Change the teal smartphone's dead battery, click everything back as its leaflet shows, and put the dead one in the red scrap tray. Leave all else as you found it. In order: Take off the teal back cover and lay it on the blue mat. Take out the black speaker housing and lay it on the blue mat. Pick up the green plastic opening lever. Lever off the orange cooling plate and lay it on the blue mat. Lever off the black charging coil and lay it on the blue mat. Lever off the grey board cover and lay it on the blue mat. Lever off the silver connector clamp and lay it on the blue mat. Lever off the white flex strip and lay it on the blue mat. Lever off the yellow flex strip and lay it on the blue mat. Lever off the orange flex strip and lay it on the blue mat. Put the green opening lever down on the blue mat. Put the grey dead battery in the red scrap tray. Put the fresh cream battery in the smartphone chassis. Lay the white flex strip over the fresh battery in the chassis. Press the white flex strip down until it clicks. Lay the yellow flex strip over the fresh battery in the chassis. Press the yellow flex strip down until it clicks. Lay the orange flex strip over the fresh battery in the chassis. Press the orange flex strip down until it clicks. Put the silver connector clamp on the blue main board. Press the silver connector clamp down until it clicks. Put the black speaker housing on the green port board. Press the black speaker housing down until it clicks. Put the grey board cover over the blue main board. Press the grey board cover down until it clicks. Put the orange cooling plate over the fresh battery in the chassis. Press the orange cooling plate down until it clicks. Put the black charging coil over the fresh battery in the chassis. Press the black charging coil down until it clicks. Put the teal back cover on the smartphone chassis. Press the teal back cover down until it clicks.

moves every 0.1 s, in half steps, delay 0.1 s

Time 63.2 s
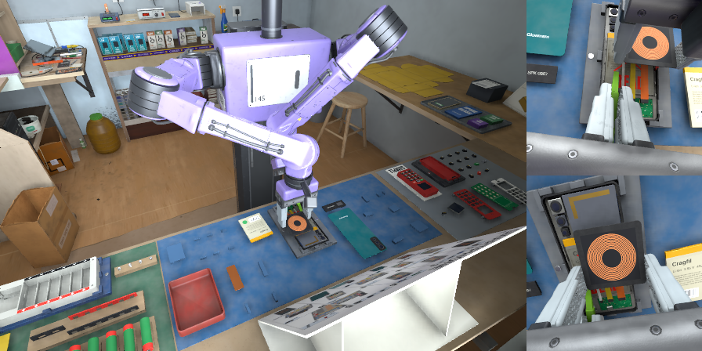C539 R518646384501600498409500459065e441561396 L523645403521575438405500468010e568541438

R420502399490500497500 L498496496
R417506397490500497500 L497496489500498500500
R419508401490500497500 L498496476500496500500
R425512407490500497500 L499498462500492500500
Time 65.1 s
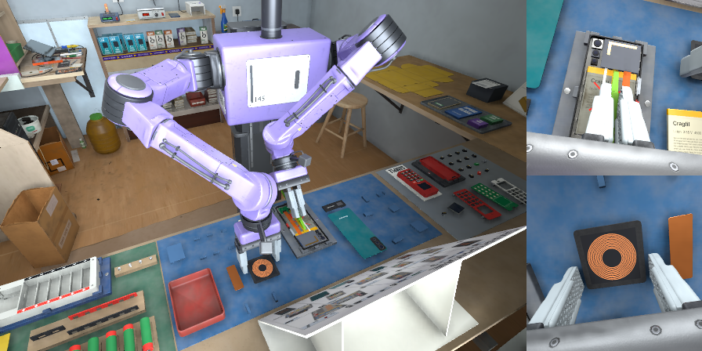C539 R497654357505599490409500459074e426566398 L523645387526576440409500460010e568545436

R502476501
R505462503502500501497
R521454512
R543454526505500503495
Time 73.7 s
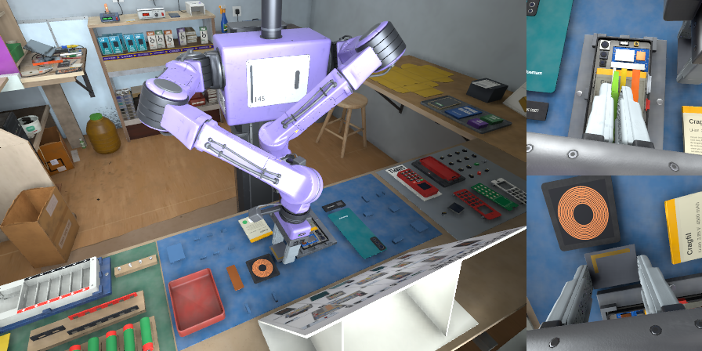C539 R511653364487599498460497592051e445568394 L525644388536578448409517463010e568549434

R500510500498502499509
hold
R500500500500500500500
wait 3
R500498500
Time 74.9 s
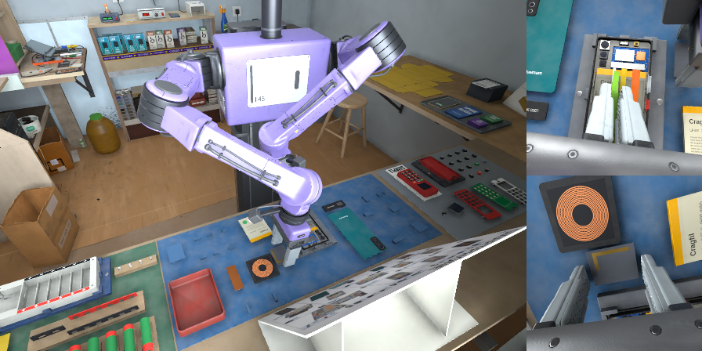C539 R511652363488599497461497592049e445567395 L525645388536578448409517463010e568549434

R548464540503498488500
R565478555503498483487
R568498557504498481500 L500502500
R561512550505498484500 L501506498
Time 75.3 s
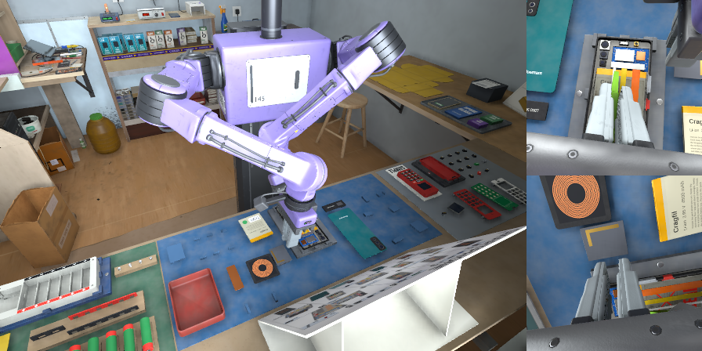C539 R518646370494600498460499591013e446566395 L525644388536578448409517463010e568549434

R541522533 L501510498
R523526521501500494500 L501512498
R510522511 L501510498
R504516505 L501508498
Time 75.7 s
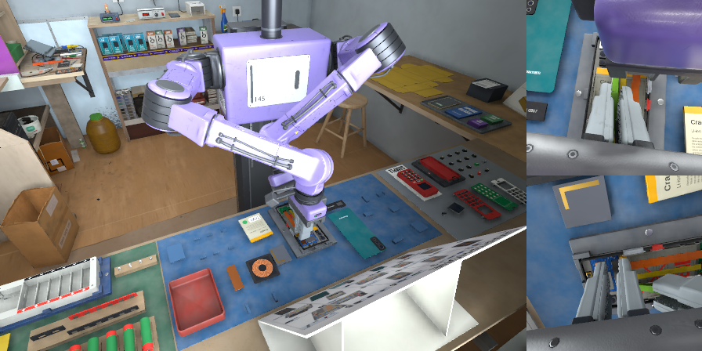C539 R524649375499600500459500591013e447568394 L525646388536578448409517463010e568550434

hold
hold
hold
hold
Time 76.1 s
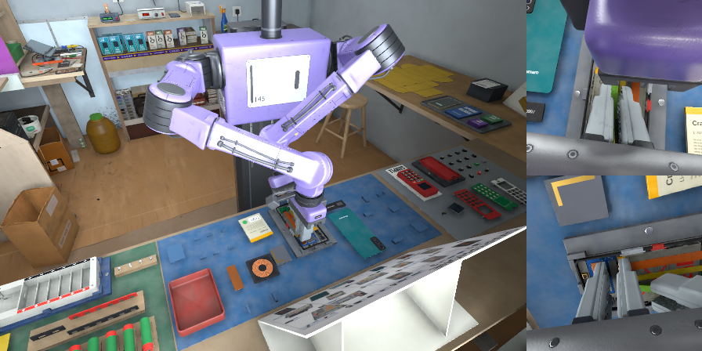C539 R525651375500600500459500591013e447569394 L525647388536578448409517463010e568550434

hold
L498500499
L497500498501500503500
L498500496499500506500
L498500496495498513500
L501500498490496520500
L502500497490494524500
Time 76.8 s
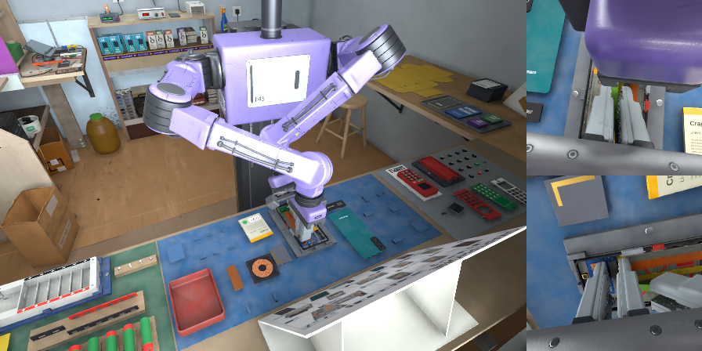C539 R525651375500600500459500591013e447569394 L525647387534578447408515463010e569550434

L504500498491496523500
R500500500 L504500493494496515500
L505500491497498510500
hold
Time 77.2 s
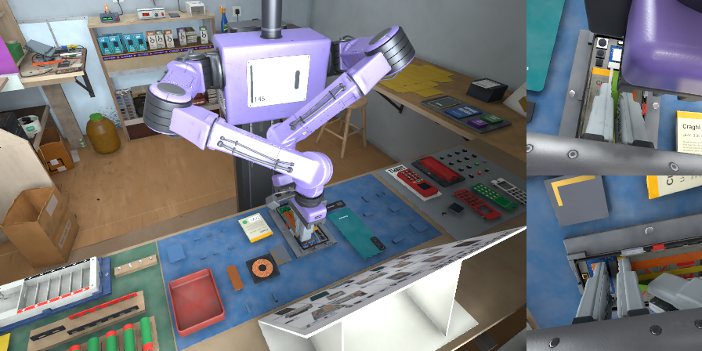C539 R525651375500600500459500591013e447569394 L525647387526579444408502460010e575551434

L504500493
L502500497497500505500
L504500498493498508500
L503502499488496516500
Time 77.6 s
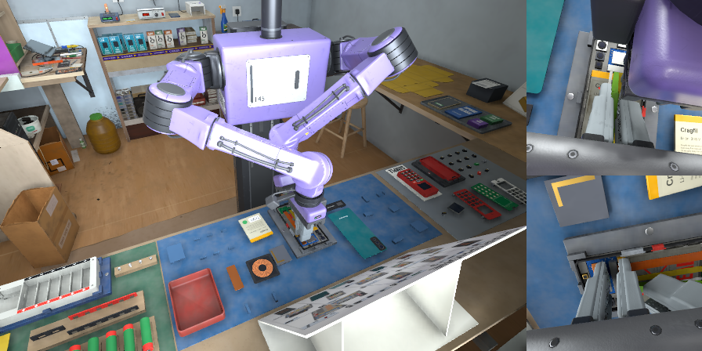C539 R525650375500600500459500591013e447569394 L526647386524579444409500460010e576552434

L504502500484494523500
L504502500480492530500
L504500500477492531500e538508506
L504500500482494526500
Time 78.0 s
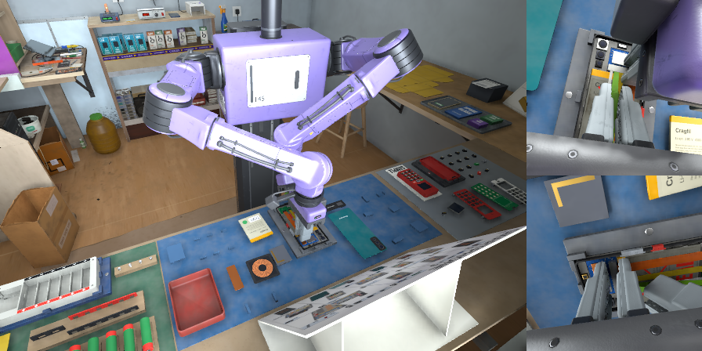C539 R525651375500600500459500591013e447569394 L526647386516577438411484458010e583553435

L504500500486494520500
hold
L500500500
hold
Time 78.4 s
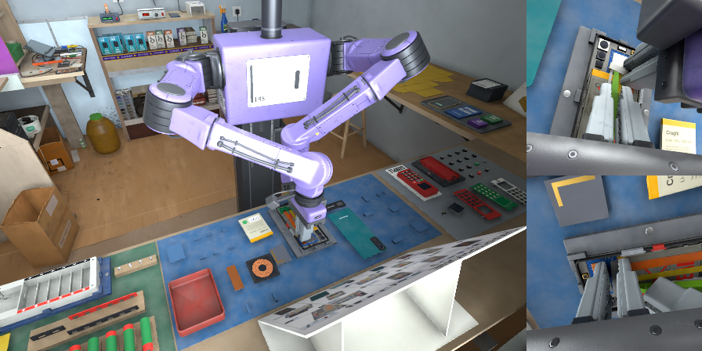C539 R525651375500600500459500591013e447569394 L526647386510573433414472457010e585554436

L500498500
hold
L501498498
R500500500500500500494
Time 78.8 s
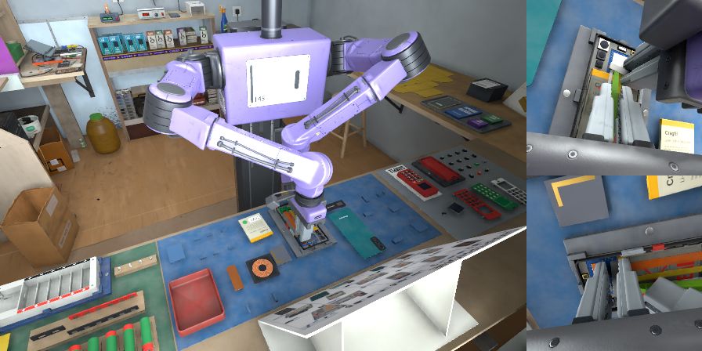C539 R525651375500600500459500591013e447569394 L526647386510573432414472457010e585554436

hold
hold
hold
hold
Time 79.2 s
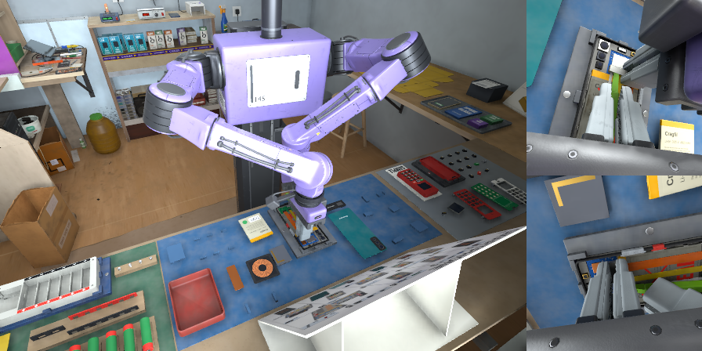C539 R525651375500600500459500591007e447569394 L526647386510573433414472457010e586554436

hold
R500496500
R500492500
R498480496500496500500
R495472492500492500500
R489472484500482500500
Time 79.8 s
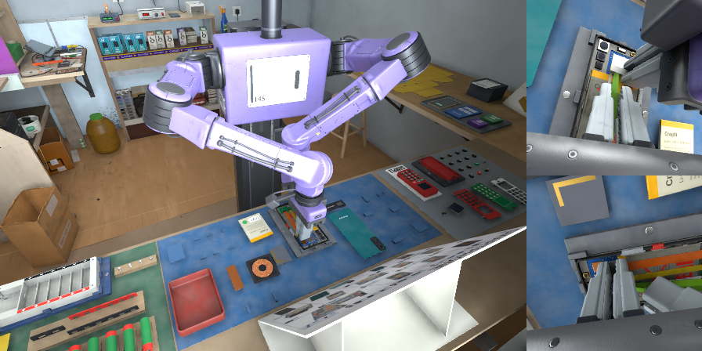C539 R525650375500600500459500591007e447569394 L526647386510573432414472457010e586554436

R483478474498472499500
R478486463498462499500 L498498503
R473494456498454499500 L497496505
R469498454498450499500 L493494516504502498500
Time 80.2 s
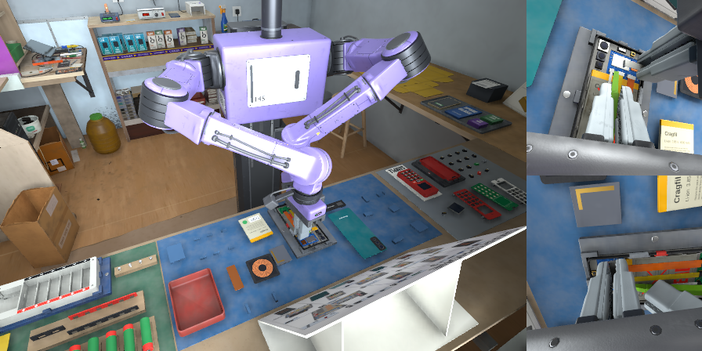C539 R522646371500600499445501584007e445566395 L526647386510573432414472457010e585554436

R469500451498448499500 L489494526508502495500
R469500451498448499500 L484494539514504492500
R470502452497448501500 L480494549520504491500
R470502452496450500500 L478494557523506488500
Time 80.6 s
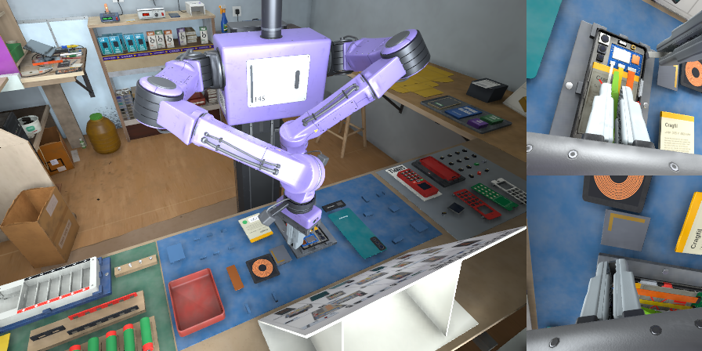C539 R518646364501600499427501568007e443566395 L525646389511575434413475457010e585553436

R470502452496450500500 L476494560524506487500
R469502451497450498500 L475494562524506487500
R469502451498448499500 L475494562526506488500
R469502451498448499500 L476492560526506488500
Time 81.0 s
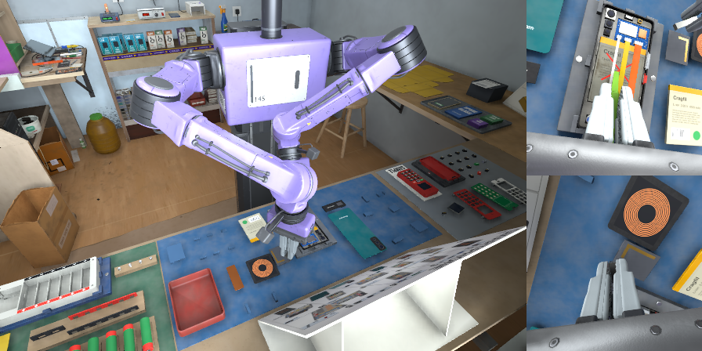C539 R513646357502600497411503546007e441566395 L521645398514581444411486457010e581550436

R470502452497448501500 L478494557523506488500
R470502452496448500500 L481494547520504491500
R469502454496448500500 L487496534514502492500
R468502453496448500500 L492498521
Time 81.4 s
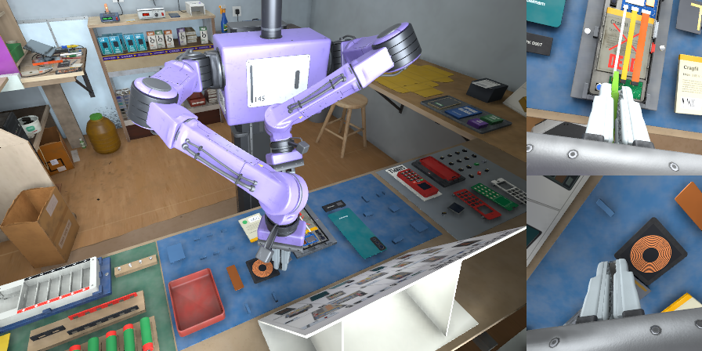C539 R509646349503600497402503520007e440567395 L518644407518587454409497459010e578549435

R469502451498448499500
R469502451498448499500 L500500504503500499500
R470502452498448499500
R472504453496450500500
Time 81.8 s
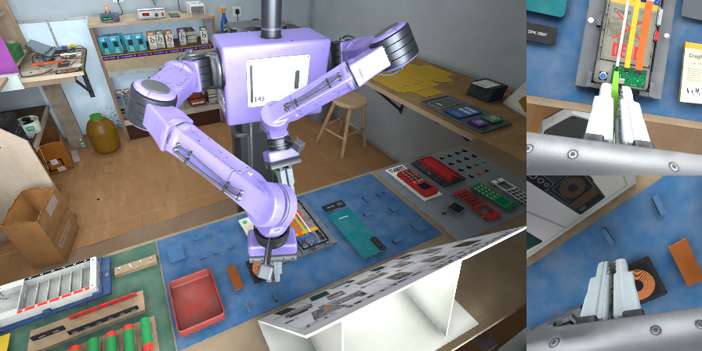C539 R504647342504600497400504492007e439568395 L517644409519588457409500459010e577549435

R473506456496454500500
R478518463497462501500
R483528474498470499500
R490536485
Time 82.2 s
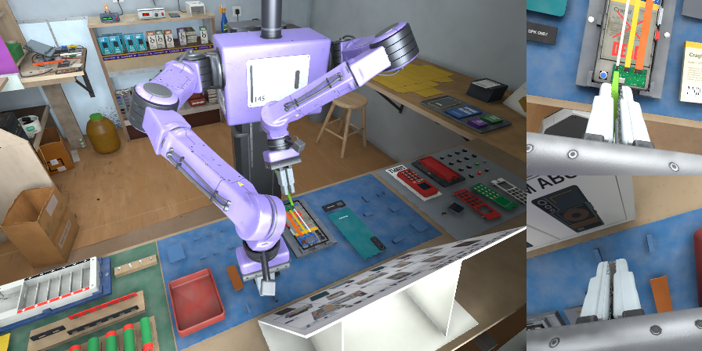C539 R499648335505600496406504465007e440571395 L517644410519588457409500459010e577549435

R495536492
R497530498
R498520499500498500509
hold
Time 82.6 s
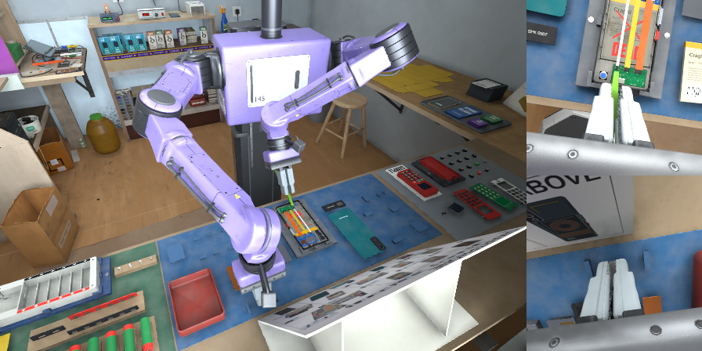C539 R498654333506600496409504459007e441573394 L517644409519588457409500459010e577549435

hold
hold
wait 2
R500496500
R500490500
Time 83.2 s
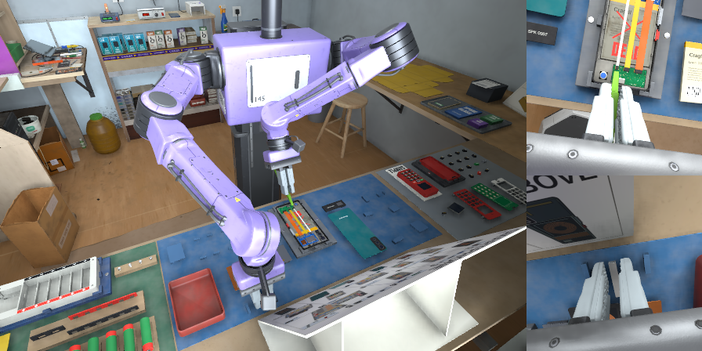C539 R498654333506600497409504459016e441574394 L517644409519588457409500459010e577549435

R502474501
R505460508
R513452529
R524452554501500503497
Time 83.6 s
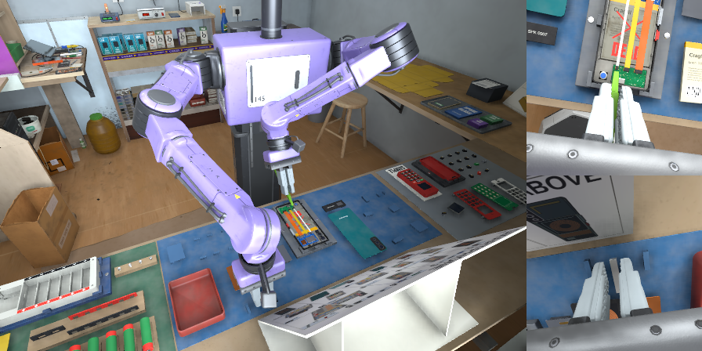C539 R498652333506600497409504459016e441572394 L517644409519588457409500459010e577549435

R539466586
R552480612502500504500
R560492629502500504500
R563498637504500505500
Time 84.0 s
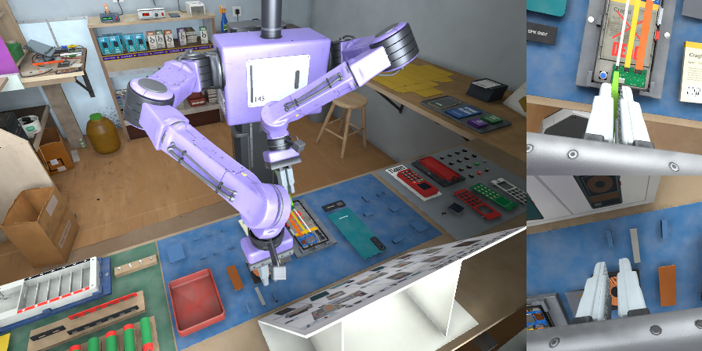C539 R503646344505600497409503459013e437567395 L517644409519588457409500459010e577549435

R565500641
R564500643504500505497
R566500644 L500502500
R563500640504500505500 L500504500
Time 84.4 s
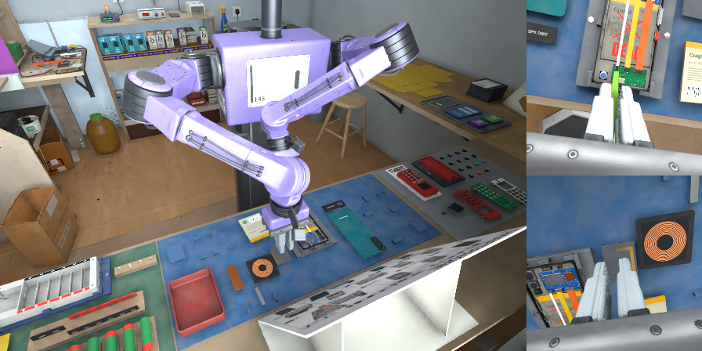C539 R514645368502600498409501459010e439563396 L517644409519588457409500459010e577549435

R558506630 L501508498
R548514610 L501510498
R535522579503500502500 L499512497
R521528547 L499512497e494498499
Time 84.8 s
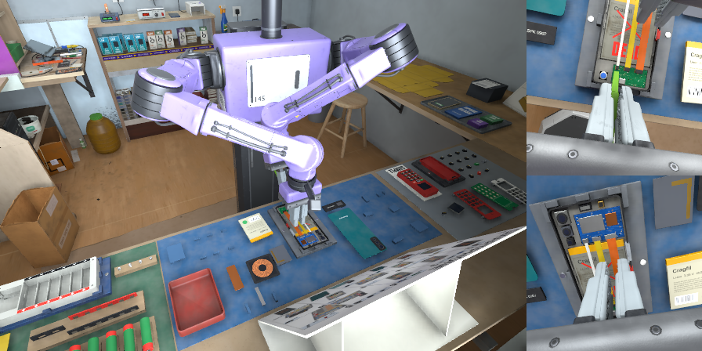C539 R523646387500600499409500459010e445562395 L517645409519588457409500459010e576550435

R512524523 Le494498499
R504518509 L500506500
hold
hold
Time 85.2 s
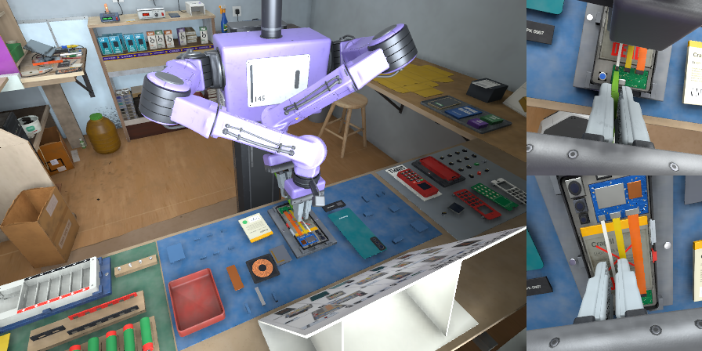C539 R525650391500600500409500459010e447564395 L517646409519588457409500459010e576550435

L500502500500502500500
R500502500
hold
hold
hold
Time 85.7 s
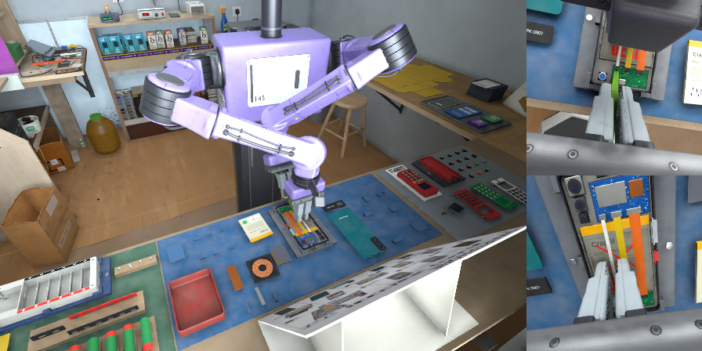C539 R525650391500600500409500459010e447564395 L517646409519588457408500460010e575550435

L501502498
L502500497
L504500493
hold
L504500493
hold
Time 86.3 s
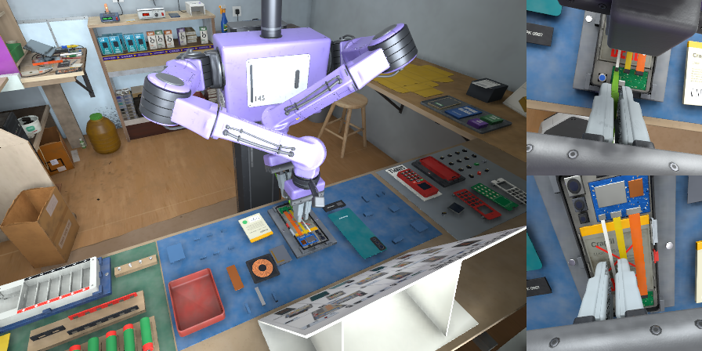C539 R525651391500600500409500459010e447564395 L517646409519588457408500460010e576550435

L503498495
L503496495
L503494495
L503492495
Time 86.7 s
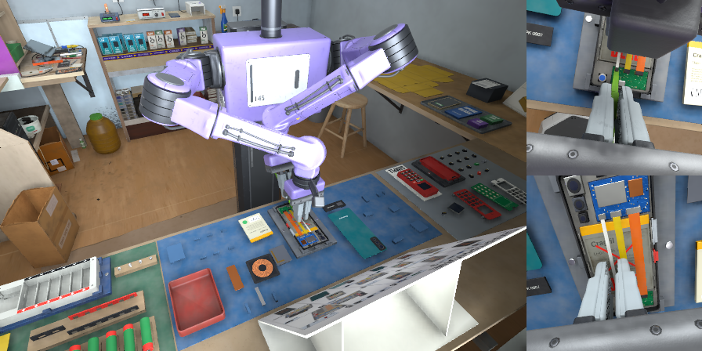C539 R525650391500600500409500459010e447564395 L517646409518589458408500460010e577550435

L503490495
L502492497
L500494500
hold
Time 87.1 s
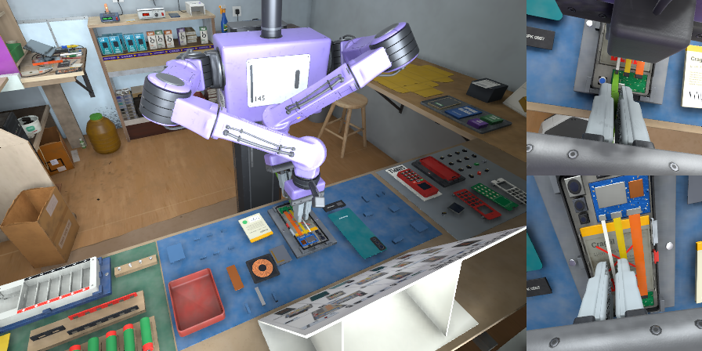C539 R525651391500600500409500459010e447564395 L518645408519588457408500460010e577549435

hold
hold
R500500500500500500490
hold
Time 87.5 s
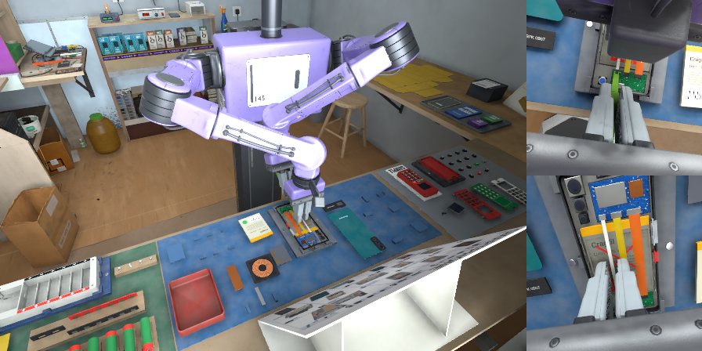C539 R525651391500600500409500459010e447564395 L518644408519588457408500460010e577549435

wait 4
R500498500
R498492499
R490482497
R475472492498500499500
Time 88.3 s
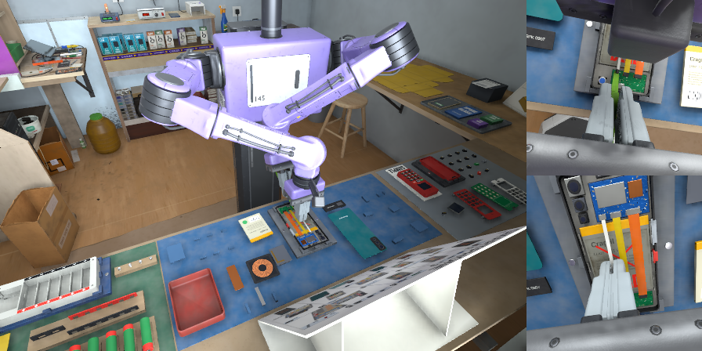C539 R525650391500600500409500459002e447564395 L518644408519588457408500460010e577549435

R445472483497500498500
R411478473
R383488465495500497500 L497498501
R366496460494500499500 L495498501
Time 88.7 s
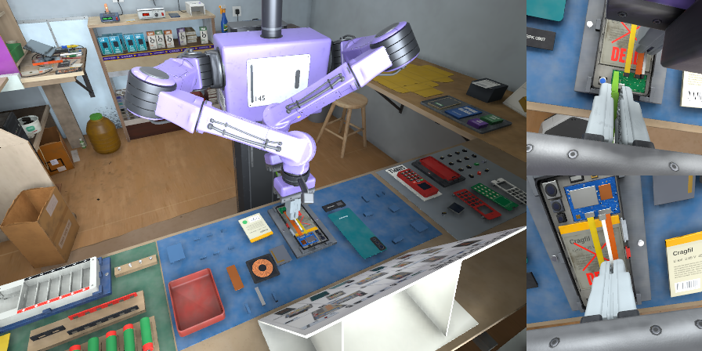C539 R516646388501600499409500459002e439561396 L518644408519588457408500460010e577549435

R358502457494500499500 L489496503
R353504457494500499500 L484494504
R353506457494500499500 L480494502
R360510458494500499500 L480496502
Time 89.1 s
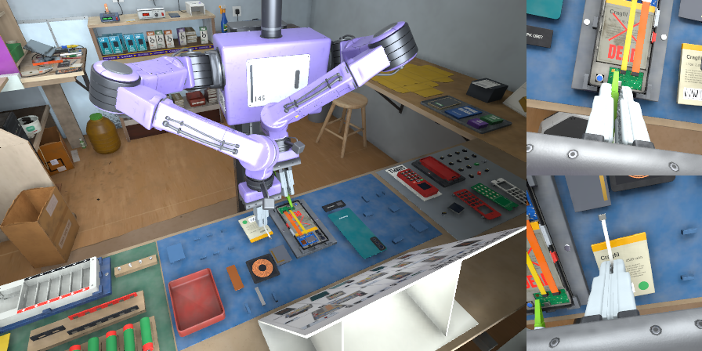C539 R494646382503600495409501459002e419560401 L516644408519588457408500460010e576549435

R382520464 L486498501
R409530474496500500500
R443538482
R470538492
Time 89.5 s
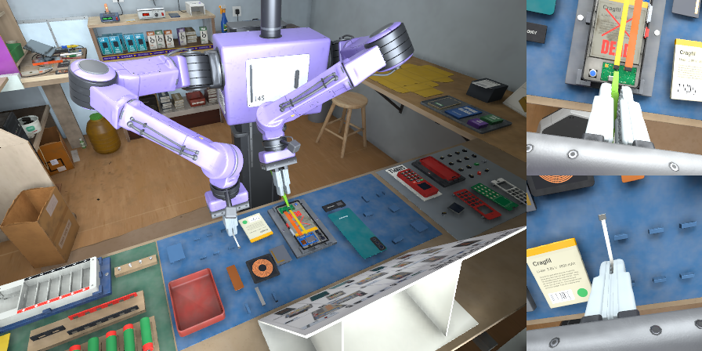C539 R477649376504600493409501459002e404562409 L514643408519588457408500460010e574549435

R488532497
R496522500500500500510
R498512499
hold
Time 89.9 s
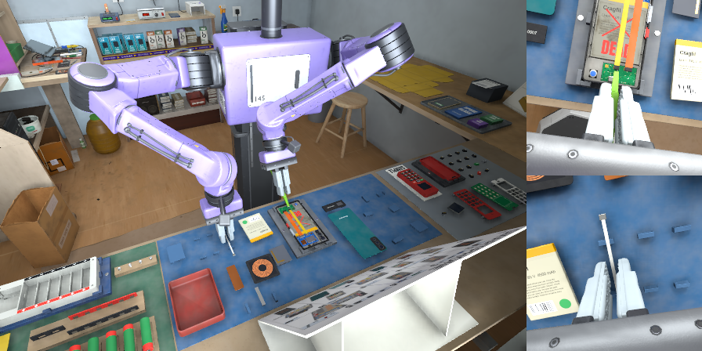C539 R474654376504600492409500459012e402564410 L514643408519588457408500460010e574549435

hold
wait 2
R500496500 L500500500
R500490500
R502474501
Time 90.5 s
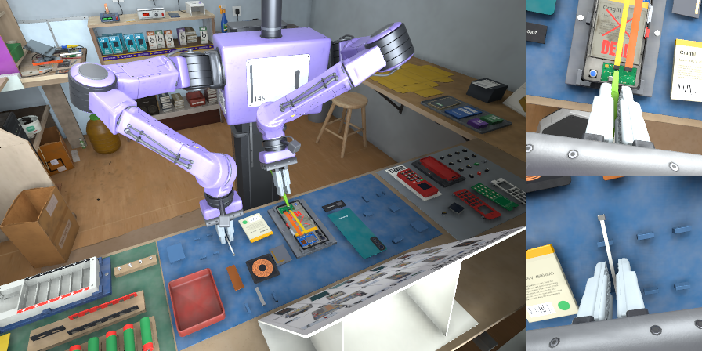C539 R474654375504600492409500459012e402564410 L514643408519588457408500460010e574549435

R508460502
R529454510502500501500
R554454516
R587468526505500503500
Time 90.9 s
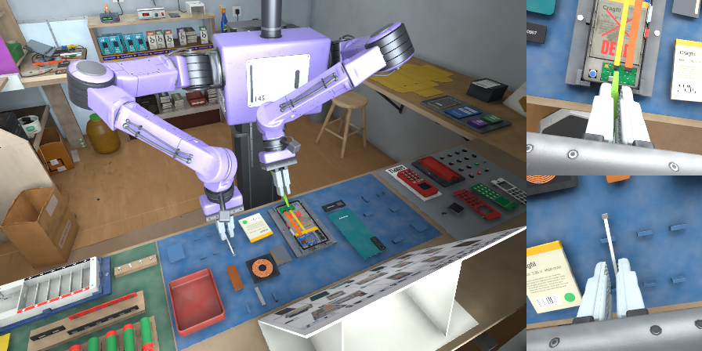C539 R476649376504600492409500459012e403562410 L514643408519588457408500460010e574549435

R615480534505500503500
R633492539507500504500
R641498544508500502500
R644500544506500501500 L500502500
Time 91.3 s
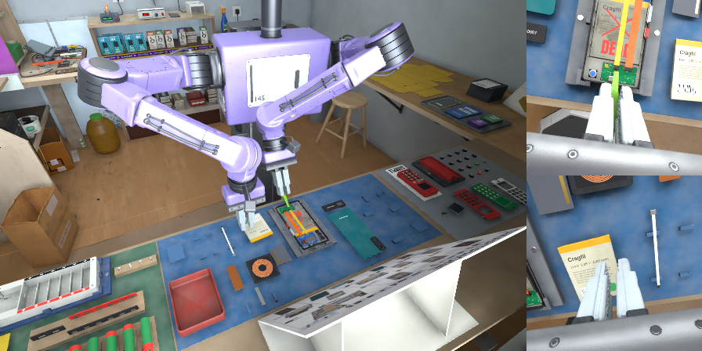C539 R490645380502600495409500459012e414559404 L514643408519588457408500460010e574549435

R643502545506500501500 L500504500
R630508540506500501500 L501508498
R611514536 L501512498
R578522525504500500500 L501514498
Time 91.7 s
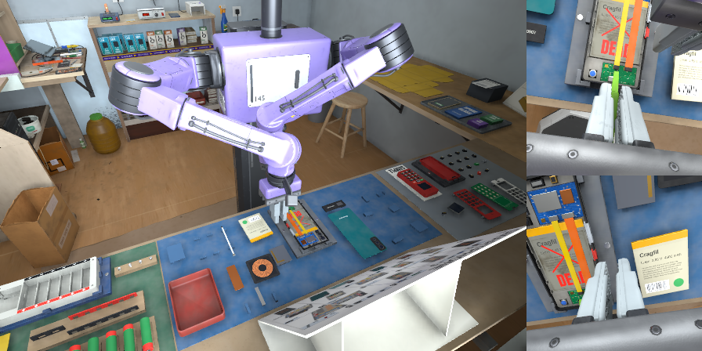C539 R512646387500600498409499459012e434559397 L514644408519588457408500460010e574549435

R547526514 L501512498
R522524506 L500508500
R509518501 L498506499
hold
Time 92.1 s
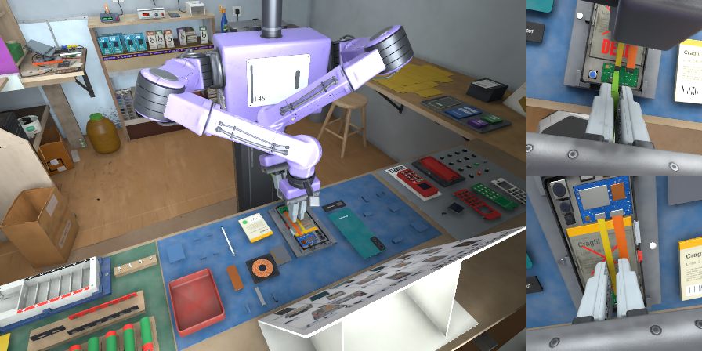C539 R522650390500600500409500459012e445563395 L514646408519588457408500460010e573551434

L500502500
R500502500
hold
hold
hold
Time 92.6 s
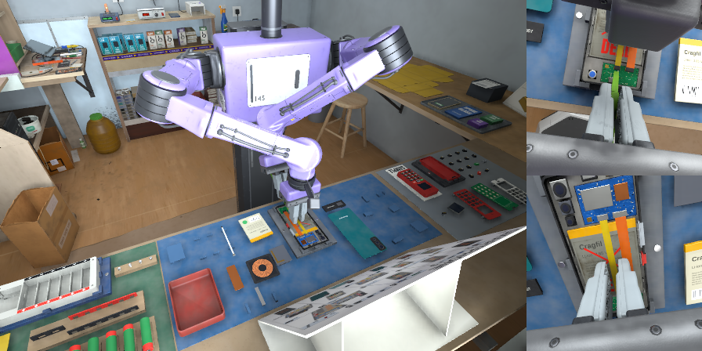C539 R522651390500600500409500459012e445563395 L514646408519588457408500460010e573551434

L501502498
L503502495
L502500492
L503500490
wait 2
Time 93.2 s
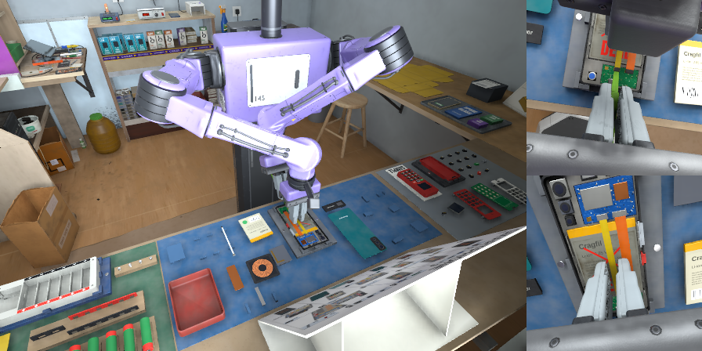C539 R522651390500600500409500459012e445563395 L514646407519589457408500460010e574551434

L503498495
L503496495
L503494495
L503492495
L501490494
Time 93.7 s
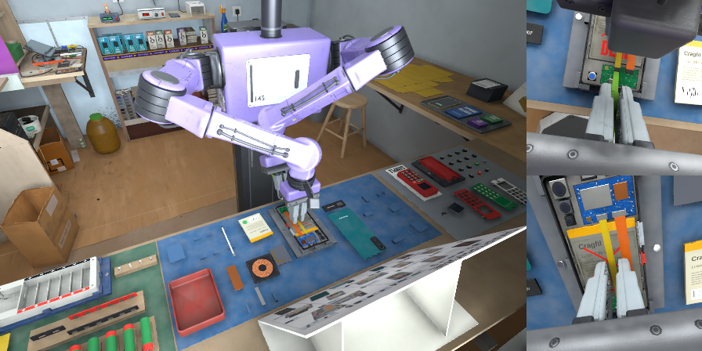C539 R522651390500600500409500459012e445563395 L514646407518589458408500460010e574550434

hold
L500494500
hold
hold
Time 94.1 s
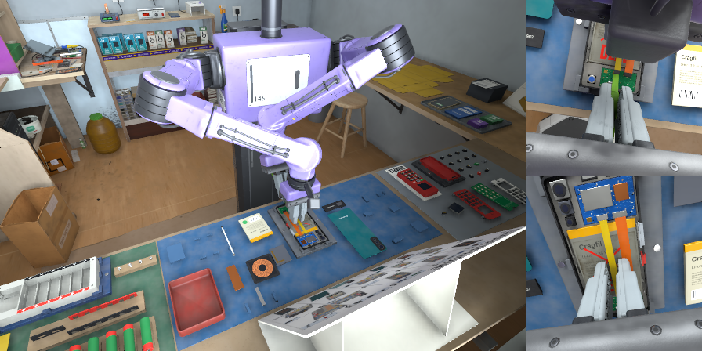C539 R522651390500600500409500459012e445563395 L515645406519588457408500460010e574550434

hold
R500500500500500500495 L500500500
hold
hold
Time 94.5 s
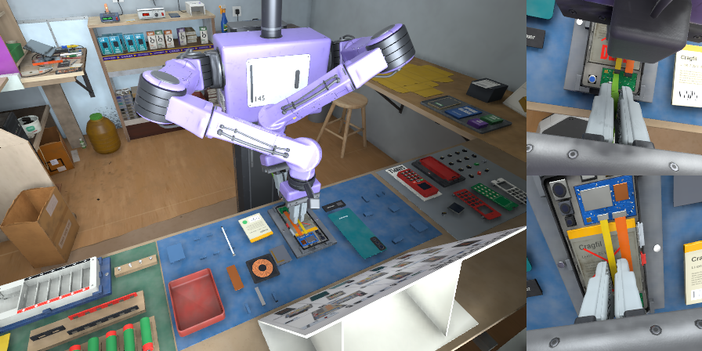C539 R522651390500600500409500459006e445563395 L515644406519588457408500460010e574550435

hold
R500496500500500500497
R498492499
R492480498
